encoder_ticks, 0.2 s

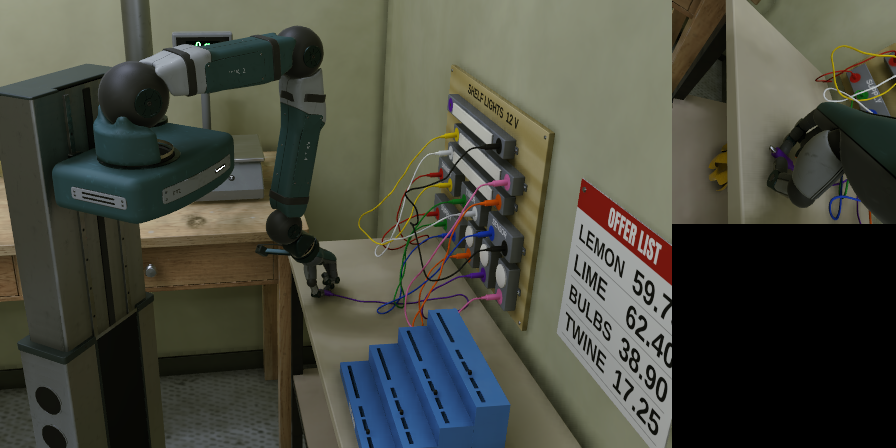R joints -63 78 114 -51 -21, 247 379 -1, 22 -4 -97, 17 98 0, 0, tips 18 34 106, 19 54 109, 6 44 67. Torso joints 901. Base. Camera 879 -1002 854, -37 83 -41, 91 41 2
1326,2932,3345,1473,1811,0,18,34,106,19,54,109,6,44,67,901,0,0,2048

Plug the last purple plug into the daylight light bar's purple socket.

1325,2911,3364,1472,1872,0,18,39,102,21,43,102,6,44,65,901,0,0,2048
